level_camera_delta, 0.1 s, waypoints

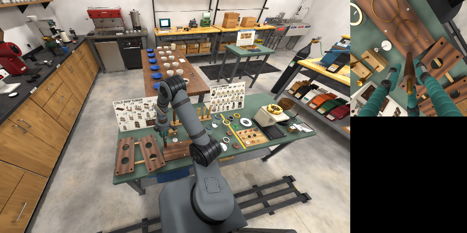R -81 769 503, 0 100 1, 28 1 -96, 38. Base. Camera 947, 0 73 68, 100 0 0

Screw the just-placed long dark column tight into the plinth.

R500500501500448500500
